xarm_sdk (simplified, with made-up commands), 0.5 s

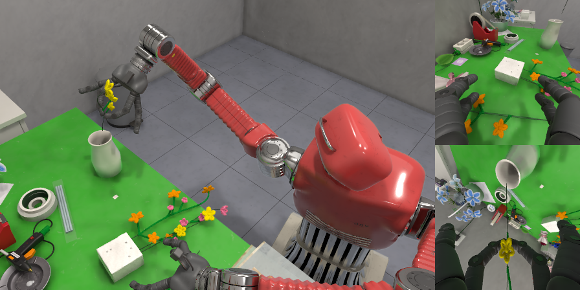R 391 -640 269, 71 -25 -66, -15 86 -49, 126, tips 18 -94 136, 18 89 139, -18 6 144, -18 -6 144. L 617 -307 113, 4 -88 -47, -100 -4 0, 104, tips 18 60 147, 18 -60 147, -18 -61 147, -18 60 147. Camera 884 29 884, -61 -39 -69, -54 84 0
right.set_servo_cartesian([391.3, -640.1, 269.3, -143.0, 34.6, -146.6])
right.set_gripper_position(850)
right.move_thumb(18.4, -94.1, 136.1)
right.move_index(18.4, 89.2, 138.9)
right.move_middle(-18.4, 6.0, 143.7)
right.move_ring(-18.4, -6.4, 143.8)
left.set_servo_cartesian([616.9, -307.2, 112.7, 179.8, -61.8, -87.3])
left.set_gripper_position(700)
left.move_thumb(18.4, 60.0, 146.5)
left.move_index(18.4, -59.8, 146.6)
left.move_middle(-18.4, -60.7, 146.6)
left.move_ring(-18.4, 60.2, 147.2)

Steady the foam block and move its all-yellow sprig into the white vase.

right.set_servo_cartesian([379.3, -692.3, 281.2, -163.0, 54.5, -180.4])
right.move_thumb(18.4, -93.1, 136.4)
right.move_index(18.4, 89.5, 138.7)
right.move_middle(-18.4, -5.3, 138.1)
right.move_ring(-18.4, 4.2, 138.7)
left.set_servo_cartesian([616.4, -307.4, 113.5, 179.9, -61.9, -87.4])
left.set_gripper_position(702)
left.move_thumb(18.4, 60.2, 146.5)
left.move_index(18.4, -60.2, 146.5)
left.move_middle(-18.4, -60.6, 146.7)
left.move_ring(-18.4, 60.3, 147.1)
